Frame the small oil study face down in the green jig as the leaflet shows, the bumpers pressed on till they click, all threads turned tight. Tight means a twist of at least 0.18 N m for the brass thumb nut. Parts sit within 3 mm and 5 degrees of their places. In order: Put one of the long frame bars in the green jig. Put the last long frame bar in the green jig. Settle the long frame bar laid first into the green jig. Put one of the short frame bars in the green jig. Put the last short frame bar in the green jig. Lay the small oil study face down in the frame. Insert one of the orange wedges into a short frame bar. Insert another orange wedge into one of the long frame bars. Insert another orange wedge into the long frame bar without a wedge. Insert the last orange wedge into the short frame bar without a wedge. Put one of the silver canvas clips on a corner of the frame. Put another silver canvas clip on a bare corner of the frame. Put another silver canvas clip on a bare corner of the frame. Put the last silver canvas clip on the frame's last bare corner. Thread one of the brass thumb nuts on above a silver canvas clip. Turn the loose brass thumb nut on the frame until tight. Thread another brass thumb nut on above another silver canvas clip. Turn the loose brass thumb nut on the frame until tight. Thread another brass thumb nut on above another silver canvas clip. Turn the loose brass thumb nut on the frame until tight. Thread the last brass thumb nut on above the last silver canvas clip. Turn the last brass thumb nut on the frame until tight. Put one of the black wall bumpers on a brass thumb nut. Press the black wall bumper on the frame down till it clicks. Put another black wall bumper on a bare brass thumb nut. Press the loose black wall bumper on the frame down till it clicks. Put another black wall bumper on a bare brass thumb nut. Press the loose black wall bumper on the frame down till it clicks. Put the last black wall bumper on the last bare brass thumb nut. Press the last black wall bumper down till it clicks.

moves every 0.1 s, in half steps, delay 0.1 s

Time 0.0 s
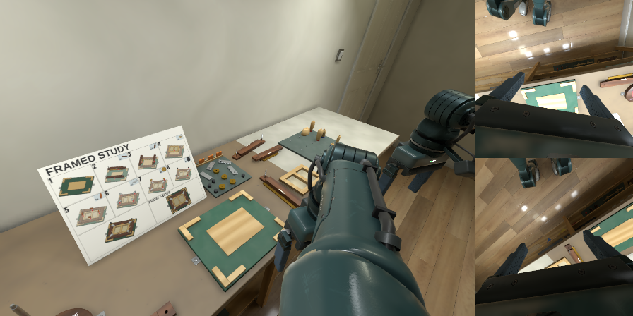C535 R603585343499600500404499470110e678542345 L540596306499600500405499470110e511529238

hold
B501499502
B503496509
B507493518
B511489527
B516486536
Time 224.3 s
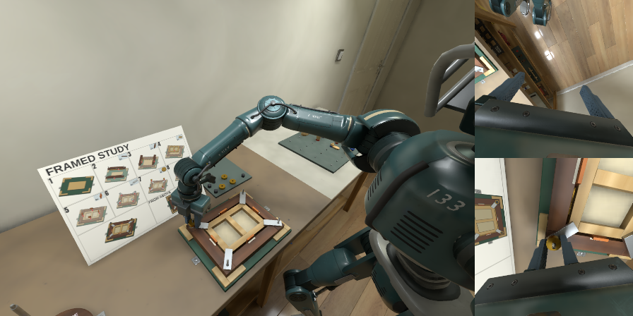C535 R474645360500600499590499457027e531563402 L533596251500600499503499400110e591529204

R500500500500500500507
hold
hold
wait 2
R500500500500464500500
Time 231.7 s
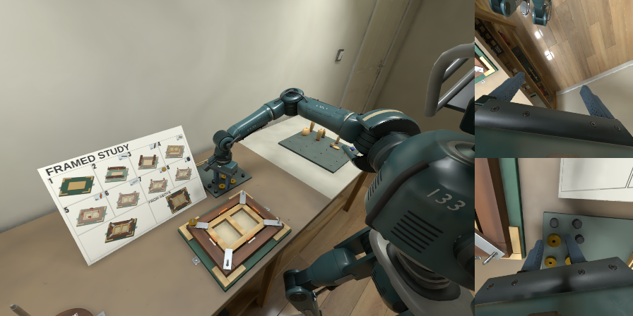C535 R495652414500600500414500552043e558568444 L533596251500600499503499400110e591529204

hold
hold
hold
R500500500500500500473
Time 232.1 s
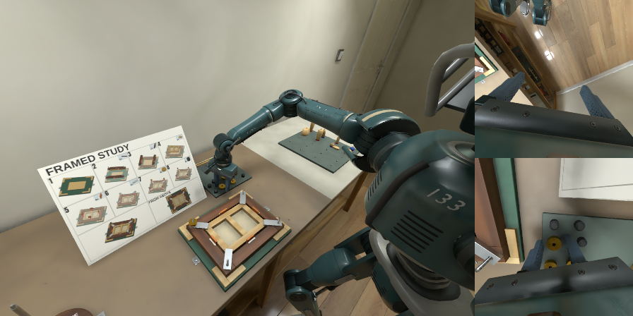C535 R495653414500600500414500552043e557569444 L533596251500600499503499400110e591529204

hold
hold
hold
hold
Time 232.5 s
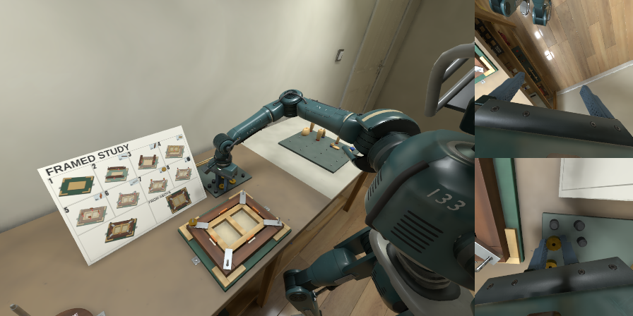C535 R495653414500600500414500552026e557569444 L533596251500600499503499400110e591529204

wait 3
R500486497500496500500e499488498
R501470492500492500500
R502452475500476500500
R503442456500458500500
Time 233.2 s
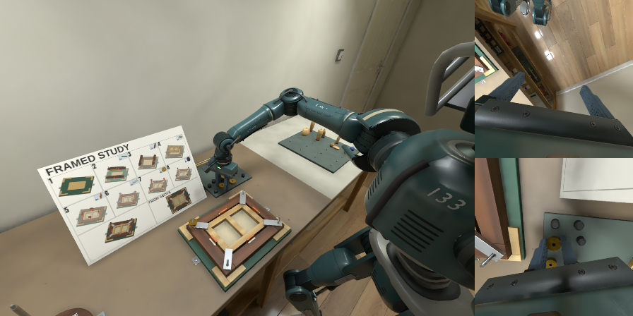C535 R495649413500600500412500548026e558566444 L533596251500600499503499400110e591528204

R503432435500436500500
R508428421500420500500
R508430413500412500500
R507438411500410497500e472468469
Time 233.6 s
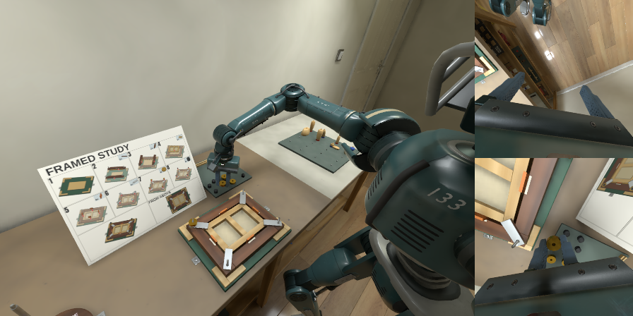C535 R496635399499600500400499501026e555561441 L533596251500600499503499400110e591528204

R507454411500412497500
R507468411500412500500
R508484413500410500500
R508496413499410498500
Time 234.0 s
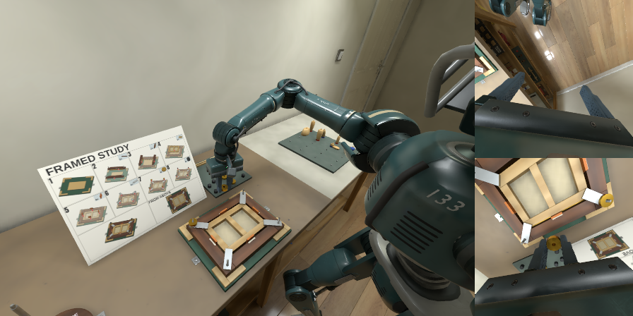C535 R498626380499600500420499440026e548557433 L533596251500600499503499400110e591529205

R507500411499410498500e461498449
R507500411500410500500e461496444
R507500411500410500500e463500442
R507500411499410498500e463502437
